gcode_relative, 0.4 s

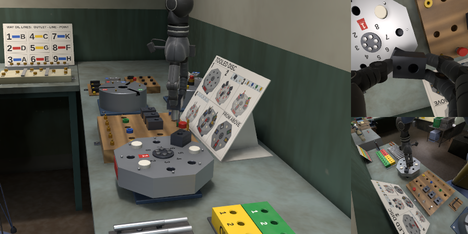R 522 -738 1029, 0 2 -100, 72 69 1, 47, tips 0 -36 176, 15 34 178, -15 34 178. Camera -167 -1609 1356, 59 74 -33, 79 -61 3

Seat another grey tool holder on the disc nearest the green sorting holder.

G91 G1 X-24.5 Y-71.0 Z-6.6 A-0.3 B0.0 C29.9 S32.2
